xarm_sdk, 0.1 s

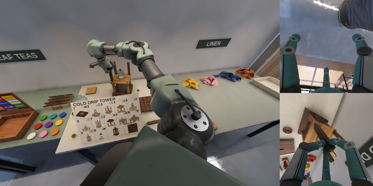R 658 -507 310, 26 -44 -86, 44 -74 51, 14, tips 0 -11 145, 15 8 145, -15 8 145. L 95 539 373, 0 0 -100, 0 -100 0, 142, tips 0 82 147, 71 -41 147, -71 -41 147. Base. Head -57 43. Camera 71 -69 696, 40 -61 -69, -84 -55 0
right.set_servo_cartesian([657.7, -506.9, 310.3, 149.2, 0.2, 30.5])
right.set_gripper_position(83)
right.move_thumb(0.0, -10.7, 144.5)
right.move_index(15.1, 7.8, 145.3)
right.move_middle(-15.2, 7.7, 145.4)
left.set_servo_cartesian([95.0, 539.0, 373.2, -180.0, 0.2, 0.0])
left.set_gripper_position(850)
left.move_thumb(0.0, 82.0, 146.6)
left.move_index(71.1, -41.1, 146.5)
left.move_middle(-71.1, -41.0, 146.5)
base.move(0.0, 0.0, 0.0)
head.move(-56.8, 43.2)

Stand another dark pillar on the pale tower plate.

right.set_servo_cartesian([657.8, -506.8, 303.7, 148.9, 0.2, 30.6])
right.set_gripper_position(0)
right.move_thumb(0.0, -10.3, 144.5)
right.move_index(-1.9, 6.3, 137.2)
right.move_middle(2.6, 6.2, 137.4)
left.set_servo_cartesian([94.9, 539.1, 373.1, -180.0, 0.2, 0.0])
base.move(-0.1, 0.0, 0.0)
